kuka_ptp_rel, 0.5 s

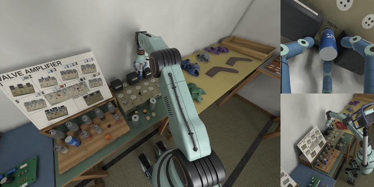R joints 17 43 47 5 80 -111, 607 -177 145, 0 2 -100, -7 100 2, 56, tips 0 -35 146, 31 18 146, -31 18 146. Torso joints 184. Base. Camera 43 170 629, 55 -34 -77, -52 -85 0

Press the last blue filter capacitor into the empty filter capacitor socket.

PTP_REL {A1 -0.11, A2 -1.02, A3 -1.47, A4 -0.06, A5 2.46, A6 0.31}
GRIP(55.2)
